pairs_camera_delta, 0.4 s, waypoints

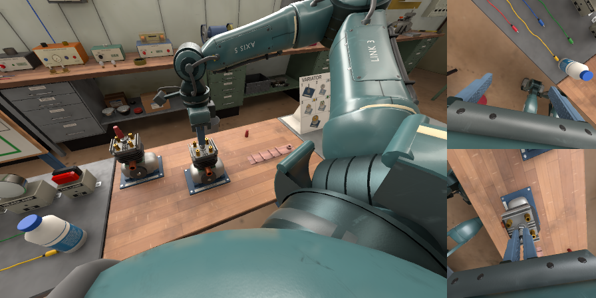R -67 -30 458, 0 71 70, -27 -68 69, 7. L -532 208 128, 1 71 70, 61 -56 56, 110. Base. Head -40 45. Camera 497, 0 -71 -71

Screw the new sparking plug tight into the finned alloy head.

R: position x=+0 y=+0 z=+0 rotation rx=+0.0 ry=-8.0 rz=-8.0 grip=+14
